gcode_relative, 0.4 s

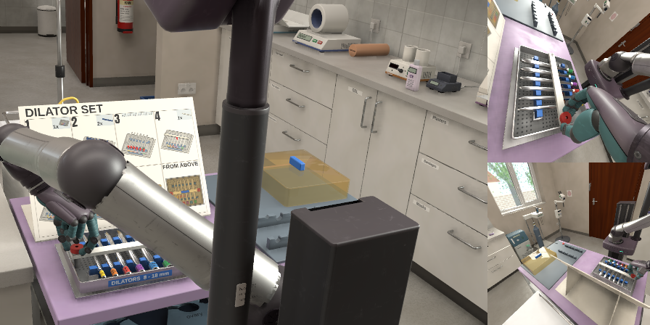R 459 216 56, 0 0 -100, -63 -78 0, 19, tips 13 29 124, 24 64 125, 6 64 125, -10 42 56, -22 42 51. Base. Camera -611 480 679, 80 -48 -36, -48 -87 8

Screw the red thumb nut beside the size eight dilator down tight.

G91 G1 X-0.9 Y0.3 Z-0.1 A0.0 B0.1 C28.6 S34.7
M100 (thumb) -0.5 -10.0 0.5
M100 (index) 0.2 8.9 0.6
M100 (middle) 0.0 9.0 0.7
M100 (ring) 0.2 -1.2 3.2
M100 (little) -0.6 -0.6 2.3
